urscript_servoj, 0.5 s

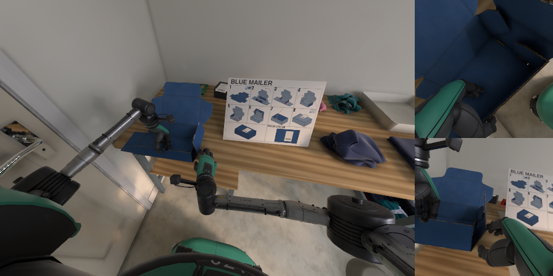R joints 51 14 -98 100 -23 -74 125, 423 138 814, 41 46 -79, 91 -19 37, 44, tips 17 47 122, 20 105 124, 4 106 126, -13 107 121, -21 38 54. L joints 33 44 -26 91 50 -95 12, 453 315 826, -54 7 -84, -83 11 55, 62, tips 24 -26 119, 21 -104 125, 3 -101 126, -13 -107 122, -28 -103 103. Torso joints 276. Base. Head 12 42. Camera 118 16 1329, 66 15 -74, 21 -98 -2
servoj([0.8938, 0.2525, -1.7079, 1.7446, -0.4040, -1.2871, 2.1882]) # right
rq_move(139) # right
set_thumb([0.017, 0.047, 0.122]) # right
set_index([0.020, 0.105, 0.124]) # right
set_middle([0.004, 0.106, 0.126]) # right
set_ring([-0.013, 0.107, 0.121]) # right
set_little([-0.021, 0.038, 0.054]) # right
servoj([0.5696, 0.7754, -0.4567, 1.5887, 0.8673, -1.6581, 0.2096]) # left
rq_move(90) # left
set_thumb([0.024, -0.026, 0.119]) # left
set_index([0.021, -0.104, 0.125]) # left
set_middle([0.003, -0.101, 0.126]) # left
set_ring([-0.013, -0.107, 0.122]) # left
set_little([-0.028, -0.103, 0.103]) # left
set_torso([0.276])
set_base([0.000, 0.000, 0.0000])
set_head([0.2099, 0.7412])

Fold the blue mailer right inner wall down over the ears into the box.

servoj([0.9140, 0.2265, -1.6543, 1.7692, -0.3503, -1.2940, 2.1621]) # right
rq_move(133) # right
set_thumb([0.017, 0.048, 0.122]) # right
set_index([0.023, 0.108, 0.123]) # right
set_ring([-0.012, 0.106, 0.121]) # right
set_little([-0.021, 0.038, 0.055]) # right
servoj([0.5843, 0.7591, -0.4768, 1.5457, 0.8627, -1.6717, 0.1991]) # left
rq_move(95) # left
set_thumb([0.024, -0.032, 0.117]) # left
set_index([0.021, -0.106, 0.124]) # left
set_middle([0.002, -0.109, 0.125]) # left
set_ring([-0.012, -0.107, 0.121]) # left
set_little([-0.028, -0.104, 0.102]) # left
set_base([0.000, 0.000, 0.0002])
